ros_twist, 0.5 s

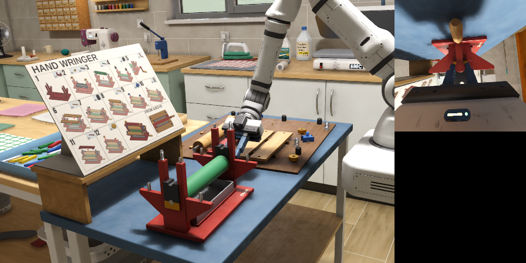R 449 281 92, -7 86 -50, -100 -8 -1, 23. Base. Camera -148 1259 528, 56 -77 -30, -82 -57 -6

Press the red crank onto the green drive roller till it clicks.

twist: {linear: {x: 0.000, y: 0.004, z: 0.000}, angular: {x: -0.01, y: 0.00, z: 0.00}}
gripper: {position: 0.038}
cmd_vel: {linear: {x: 0.000, y: 0.000}, angular: {z: 0.000}}
